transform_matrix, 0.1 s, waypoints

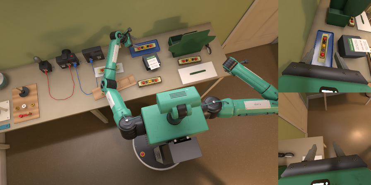R 324 -586 187, 5 -57 -82, -100 -10 0, 57. L 762 50 125, 1 -71 -70, -100 -1 0, 70. Base. Camera -87 204 1461, 31 -5 -95, -23 -97 -2
right matrix: 0.078 -0.995 0.055 0.324 -0.815 -0.096 -0.572 -0.586 0.574 0.000 -0.819 0.187; gripper: 0.057
left matrix: 0.008 -1.000 0.009 0.762 -0.701 -0.012 -0.713 0.050 0.713 -0.001 -0.701 0.125; gripper: 0.070
base: 0.000 0.000 0.000

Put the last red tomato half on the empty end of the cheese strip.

done
